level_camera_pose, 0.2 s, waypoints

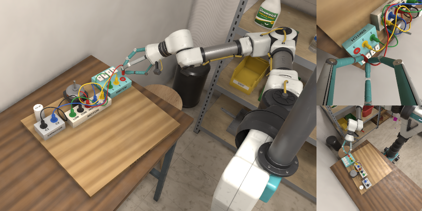R -32 865 977, -71 68 17, -66 -73 16, 12, tips 0 -24 200, 7 -1 196, -6 -1 196. Camera 1807, 10 74 67, 99 -13 0
R492716494429568517434427516012t500500500i500500500m500500500

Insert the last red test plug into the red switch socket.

R492717495429568517434427517018i483499493m517498493
